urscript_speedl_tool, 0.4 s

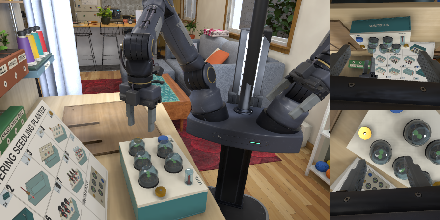R -65 326 619, 0 100 -1, 88 0 -48, 60. L 319 241 586, -68 73 -5, 8 0 -100, 110. Base. Camera 1364, 1 41 91, 100 -2 0

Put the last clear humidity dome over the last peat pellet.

speedl(in_tool([0.126, 0.106, -0.160, 0.00, 0.02, -0.22]), a=5) # right
rq_move(23) # right
speedl(in_tool([0.000, 0.000, 0.000, 0.00, 0.00, 0.00]), a=5) # left
rq_move(0) # left
set_base([0.000, 0.000, 0.000])
